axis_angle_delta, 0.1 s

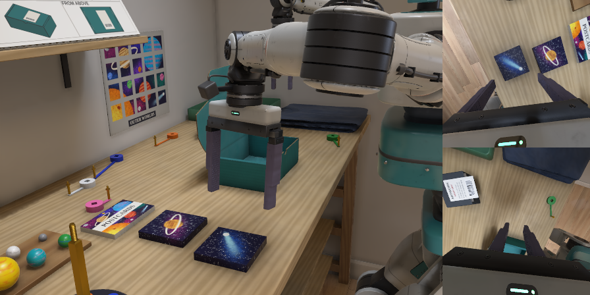R 461 -262 998, 0 0 -100, -99 -13 0, 40. L 349 336 900, 3 9 -100, 97 -24 1, 119. Base. Camera 65 983 1216, 42 -85 -31, -90 -43 -4

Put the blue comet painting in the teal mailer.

right position: 0.6 -0.7 0.6; rotation: 0.00 0.00 -1.00 9.0
left position: 0.1 3.6 -2.4; rotation: 0.03 0.03 1.00 11.0
base: 0.0 0.0 0.0
